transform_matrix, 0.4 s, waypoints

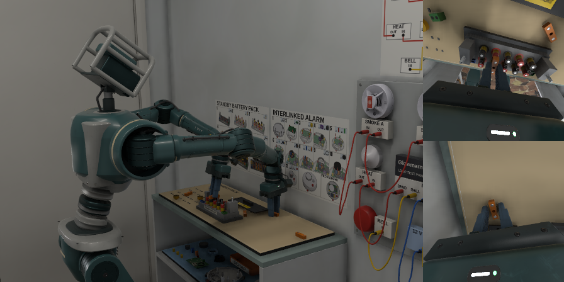R 595 -133 24, 0 0 -100, -96 -27 0, 23. L 434 36 84, -24 0 -97, 0 -100 0, 11. Base. Camera -473 -1561 646, 48 85 -19, 87 -50 -3
right matrix: 0.272 -0.962 0.000 0.595 -0.962 -0.272 -0.005 -0.133 0.005 0.001 -1.000 0.024; gripper: 0.023
left matrix: 0.971 0.002 -0.238 0.434 0.002 -1.000 -0.003 0.036 -0.238 0.003 -0.971 0.084; gripper: 0.011
base: 0.000 0.000 0.000

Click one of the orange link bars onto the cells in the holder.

right gripper: 0.001
left matrix: 0.971 0.003 -0.239 0.434 0.004 -1.000 0.005 0.035 -0.239 -0.006 -0.971 0.084; gripper: 0.026
